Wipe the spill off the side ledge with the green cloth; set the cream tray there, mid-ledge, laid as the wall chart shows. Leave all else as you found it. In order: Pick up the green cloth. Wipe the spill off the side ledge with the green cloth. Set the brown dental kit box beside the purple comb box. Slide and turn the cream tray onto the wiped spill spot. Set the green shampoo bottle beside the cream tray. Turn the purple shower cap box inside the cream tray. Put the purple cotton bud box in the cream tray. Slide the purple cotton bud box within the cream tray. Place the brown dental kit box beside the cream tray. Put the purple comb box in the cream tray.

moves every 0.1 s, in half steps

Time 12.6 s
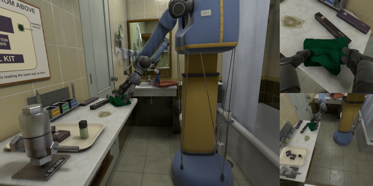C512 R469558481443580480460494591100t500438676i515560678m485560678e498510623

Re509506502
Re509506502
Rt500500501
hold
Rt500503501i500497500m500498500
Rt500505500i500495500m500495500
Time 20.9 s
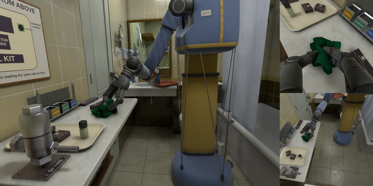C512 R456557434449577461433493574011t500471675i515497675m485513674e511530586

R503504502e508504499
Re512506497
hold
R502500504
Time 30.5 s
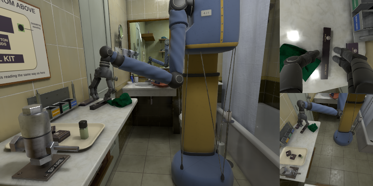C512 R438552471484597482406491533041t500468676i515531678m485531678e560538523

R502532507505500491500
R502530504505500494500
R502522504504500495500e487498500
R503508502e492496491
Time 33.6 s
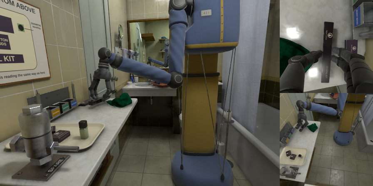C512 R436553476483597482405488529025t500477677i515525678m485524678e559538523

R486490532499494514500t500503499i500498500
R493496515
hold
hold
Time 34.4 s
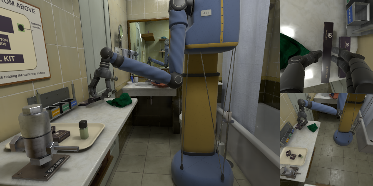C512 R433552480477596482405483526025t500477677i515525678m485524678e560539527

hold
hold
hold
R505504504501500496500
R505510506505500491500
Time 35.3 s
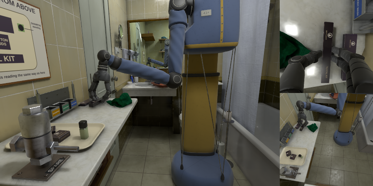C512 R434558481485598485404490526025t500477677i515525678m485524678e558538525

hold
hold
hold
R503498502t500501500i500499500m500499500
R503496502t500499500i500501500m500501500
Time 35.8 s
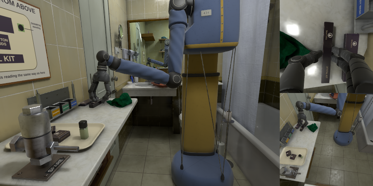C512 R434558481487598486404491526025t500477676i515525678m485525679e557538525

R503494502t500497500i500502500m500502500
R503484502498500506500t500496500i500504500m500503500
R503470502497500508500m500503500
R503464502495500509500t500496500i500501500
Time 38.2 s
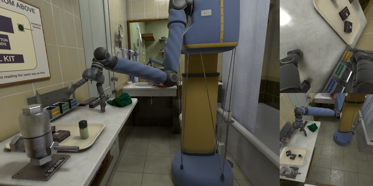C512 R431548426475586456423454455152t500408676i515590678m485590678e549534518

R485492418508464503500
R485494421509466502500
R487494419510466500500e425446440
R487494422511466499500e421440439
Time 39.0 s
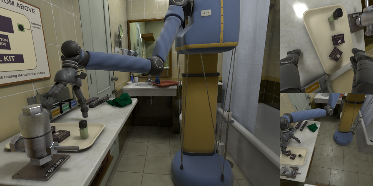C512 R425548393497593462454465418152t500408676i515590678m485590678e521510491

R499498439515468497500
R503498444517468498500
R507500452517470498500
R510502460520470497500
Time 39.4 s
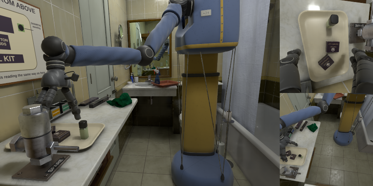C512 R426550379508597478478480405152t500408676i515590678m485590678e506494484

R513504467520472497500
R513502477517478498500
R513500487514484498500
R508496496
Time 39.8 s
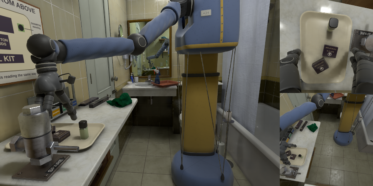C512 R427552375512599493492494401152t500408676i515590678m485590678e495478478

hold
R505494504
hold
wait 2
R506492502
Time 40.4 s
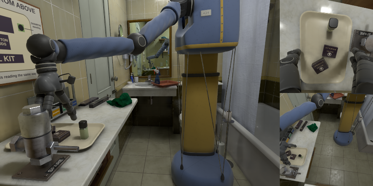C512 R427552375512599492492493401152t500408676i515590678m485590678e495478478

R509492502
hold
hold
hold
Rt500499499i500502499m500502499
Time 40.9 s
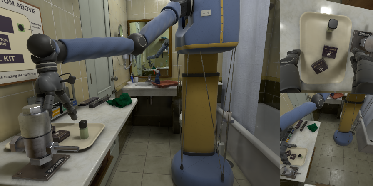C512 R428552375512599492492493401152t500408676i515590678m485590678e495478478

Rt500491495i500509495m500509495
Rt500482488i500519489m500519489
Rt500475482i500524484m500524484
Rt500481485i500520486m500520486
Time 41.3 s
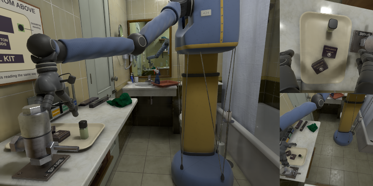C512 R427552375512599492492493401152t500388663i515610667m485610667e495478478

hold
hold
hold
Ri500501499m500502499
R504500505501498498500t500503502i500499501m500499500
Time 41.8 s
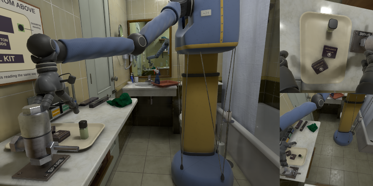C512 R427552375512599492492493401152t500381657i515618660m485617661e495478478

R501512508t500505503i500497502m500498501
R500526510504500498500t500504503
R501540508506500495500
R502540507505500494500t500497498i500501499
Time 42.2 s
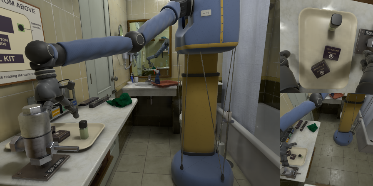C512 R427558376515599496493497400152t500385660i515615662m485616662e491473477

R502532507502500497500t500500501i500498501m500497502
R506518505501500498500m500498501
R508502503t500502501i500499501
Rt500504503i500497502m500497502
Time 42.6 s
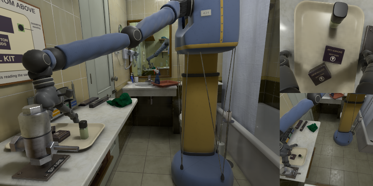C512 R426564376517598497492498400152t500384660i515615662m485614662e489468476

hold
Ri500496502
R508498506
R508500506
R508502506
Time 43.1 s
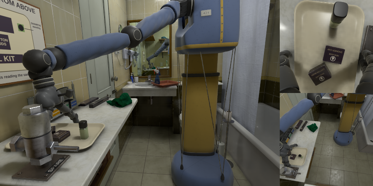C512 R426564376517599497492498400152t500385660i515614663m485613663e489468476

Rt500502501i500499501m500499500
hold
hold
R509496505t500504503i500496502m500496502
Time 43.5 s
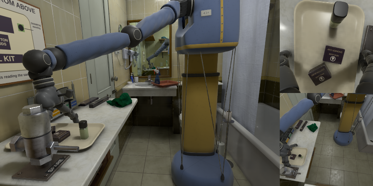C512 R426564376517598497492498400152t500385660i515614662m485613663e488468476

R509490502t500509506i500492504m500493504
R509484502t500514508i500489506m500489506
R509482502t500514508i500489506m500490506
Rt500510506m500492505
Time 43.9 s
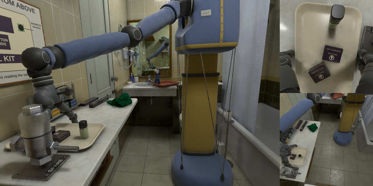C512 R426562375517599497492499400152t500396667i515603668m485603669e489467476

Rt500507505i500495503
Rt500506504i500496502m500495502
Rt500507504i500496503m500494503
Rt500508504i500495503m500494503
hold
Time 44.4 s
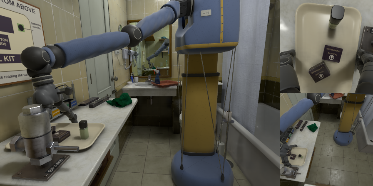C512 R426562375517599498492499400152t500398669i515601670m485601670e489467476

Rm500494503
Rt500508504
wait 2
Rm500493503
Ri500495503m500493504
hold
R511496506498504499500
R515496507500510500500t500509505i500494503
R521496511500520500500m500492504
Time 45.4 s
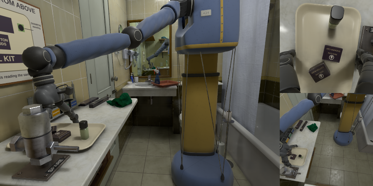C512 R427561376517599497488499401152t500398669i515600671m485601670e489469476

R527496514500530500500
R529498515500534500500t500510504i500493503m500491504
R529498515498536499500t500510505
R527498518498536499500
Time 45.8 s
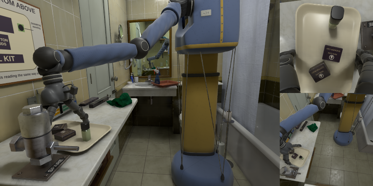C512 R432561378516598492464498407152t500398669i515600671m485601671e498484480

R525498519500536500500
R526498522500536500500m500491504
R525500524500538500500
R523500525500538500500
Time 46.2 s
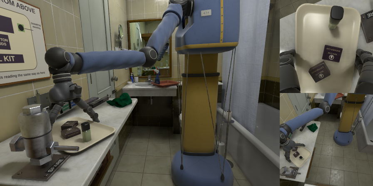C512 R436561382513598488440498420152t500398670i515600671m485601671e510496482

R521498529502536501500
R520500533502536501500
R518500536500536500500
R516500542500538500500
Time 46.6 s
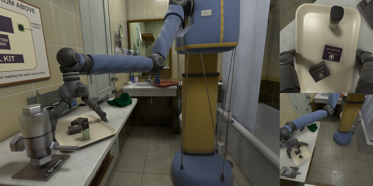C512 R439561389510598485422498438152t500398670i515600671m485601671e521506486

R513500545500538500500
R511500549502536501500
R509500550502536501500
R505500552502538501500
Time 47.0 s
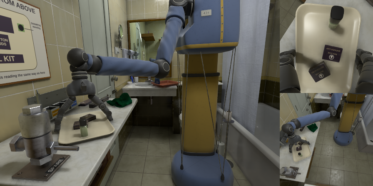C512 R440561398505598483408498461152t500398670i515600671m485601671e530515492

R504500551500538500500
R499500550500536500500
R495500549502536501500i500493504m500490505e506520532
R492500550502536501500
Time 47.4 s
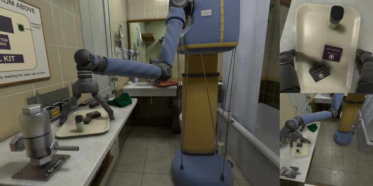C512 R439561408500598482401498486152t500398670i515600671m485601671e535522499

R489500547500536500500
R487500546500536500500
R488500541502534501500
R490500533502526501500
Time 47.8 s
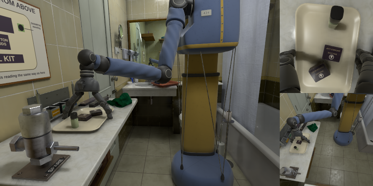C512 R437561416496598483401498511152t500398670i515600672m485601671e536526506

R493500522500516500500
hold
R501500506
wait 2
R501498506t500509504i500495502m500492503
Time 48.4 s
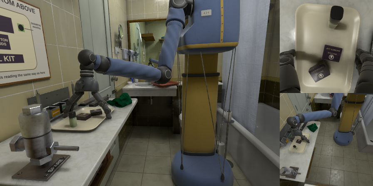C512 R436561418495598483401498515152t500398670i515599672m485601671e536527508

R501496506501502498500t500503502i500498501m500497502
Rt500499499i500501499m500501499
R502494504500502500500t500498498i500502498m500502498
R505482504498502503500t500497497i500504497m500504497
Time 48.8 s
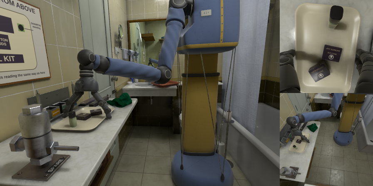C512 R435561418496599483401498516152t500396668i515601671m485602670e535527508

R505468504495500506500t500497498
R505462504494500508500t500497498i500505497m500504497
R503462502494500508500t500497499i500505498m500504498
R502476501t500497498i500504497m500503498
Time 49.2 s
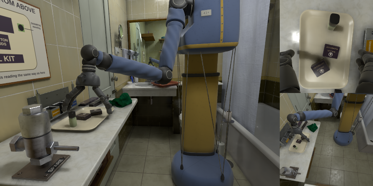C512 R436554418491597479401494516152t500393666i515606668m485606667e538528509

Ri500503498
Rm500501499
R502496501
Rm500501500
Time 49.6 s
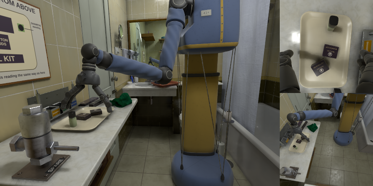C512 R435553418490597479401494516152t500390664i515608666m485608666e538528509

Rm500501500
hold
R500496503
Rt500499500
hold
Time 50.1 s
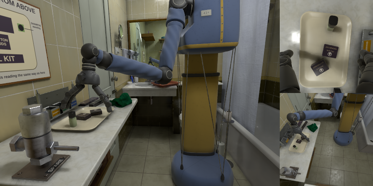C512 R435553418490597479401494516152t500389664i515608666m485609666e538528509

hold
R502496501
R501494498497502500500t500509507i500493506m500491507
R502492494493502502500t500513509i500489508m500487509
R500488490492502504500t500514509i500488508m500486509
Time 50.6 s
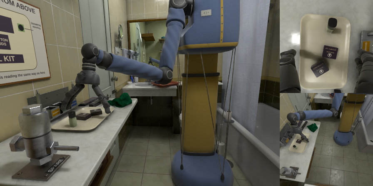C512 R435553417489597476402493517152t500398671i515601672m485601672e538528509

R500484487491502505500t500514507i500487508m500486507
R496480482486504505500t500511504i500488505m500487504
R497478478484504505500i500489504m500489503
R495476474482504507500t500504501i500489501m500489501
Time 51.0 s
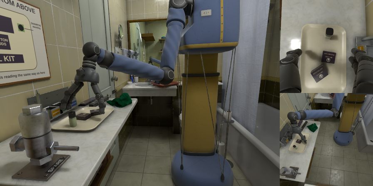C512 R434549412485593467402492520152t500411676i515587678m485585678e540528508

R494476472481504508500i500487500m500487500
R491474473480504507500t500504500i500488500m500488500
R489472471480504507500t500510500i500488500m500489500
R489472471480506507500t500511500i500488500m500488500
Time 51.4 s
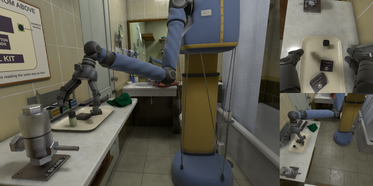C512 R431544405480587455404490525130t500419677i515572678m485571678e543528507

R489476474480504507500t500510500i500488500m500488500
R491478475482504507500t500509500i500488500m500488500
R491480478486504505500t500508500i500488500m500488500
R492482484489502504500t500509500i500488500m500488500e491496495
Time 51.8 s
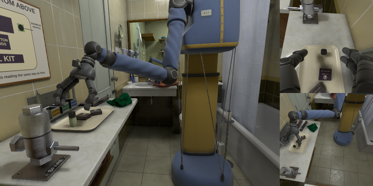C512 R429540399475580446405490529104t500430677i515557678m485556678e545528505

R496486489490500503500t500509499i500488500m500488500e494496495
R498490493t500510499i500488500m500488500e495496496
R501492498497502500500t500511500i500488500m500488500e495496496
R502494501t500511500i500488500m500488500e493498500
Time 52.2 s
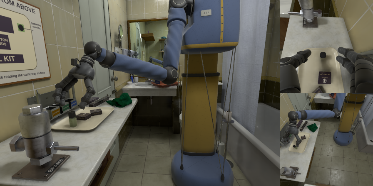C512 R428539398475578443405490530078t500442677i515543678m485542678e546527504

Rt500511500i500489500m500495500e492500501
Rt500511500i500495500m500495500
Rt500512500i500495500m500496500
Rt500512500
